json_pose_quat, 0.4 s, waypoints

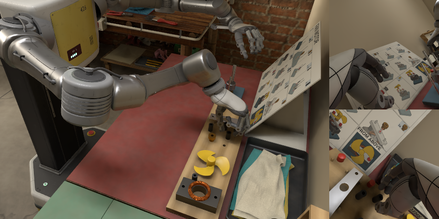R 713 -80 57, 1 -9 -100, 100 9 0, 25, tips 15 30 134, 26 71 135, 7 72 136, -11 44 71. L 690 326 119, 45 -58 -69, -54 43 -72, 39, tips 14 -23 134, 25 -79 136, 7 -79 135, -11 -80 132. Base. Camera 785 -778 677, -30 72 -63, 92 39 1
{"right": {"position": [0.713, -0.080, 0.057], "rotation": [0.032, 0.675, 0.737, -0.030], "gripper": 0.025, "thumb": [0.015, 0.030, 0.134], "index": [0.026, 0.071, 0.135], "middle": [0.007, 0.072, 0.136], "ring": [-0.011, 0.044, 0.071]}, "left": {"position": [0.690, 0.326, 0.119], "rotation": [0.097, -0.368, 0.841, -0.384], "gripper": 0.039, "thumb": [0.014, -0.023, 0.134], "index": [0.025, -0.079, 0.136], "middle": [0.007, -0.079, 0.135], "ring": [-0.011, -0.080, 0.132]}, "base": [0.000, 0.000, 0.000]}

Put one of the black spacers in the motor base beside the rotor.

{"right": {"position": [0.713, -0.079, 0.046], "rotation": [0.032, 0.674, 0.737, -0.029], "gripper": 0.022, "index": [0.026, 0.072, 0.135], "middle": [0.007, 0.070, 0.136], "ring": [-0.011, 0.044, 0.072]}, "left": {"position": [0.690, 0.325, 0.119], "rotation": [0.092, -0.370, 0.842, -0.381]}, "base": [0.000, 0.001, 0.000]}
